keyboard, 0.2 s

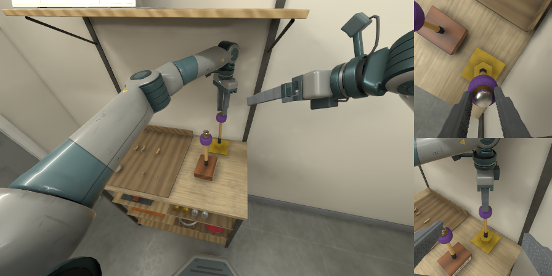R 188 203 381, -38 59 71, 92 14 37, 128. L 76 386 609, -1 100 0, -46 0 89, 36. Base. Camera 1505, 0 69 72, 100 0 0

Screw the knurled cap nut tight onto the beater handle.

L> e20 x32
